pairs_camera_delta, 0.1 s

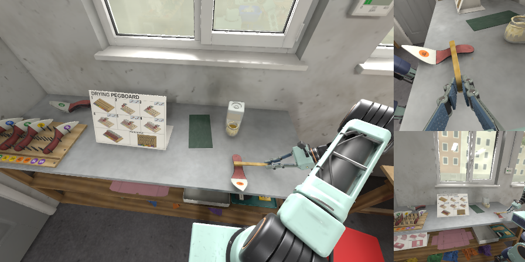R 363 168 807, -78 33 53, 7 -81 59, 13. Base. Head 6 49. Camera 762, 0 -66 -75

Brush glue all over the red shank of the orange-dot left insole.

position x=+30 y=+2 z=-2 rotation rx=+0.0 ry=+0.2 rz=-0.2 grip=-4 | base forward=+0 left=+0 turn_left=+0.0 | head pan=-0.2 tilt=-0.1
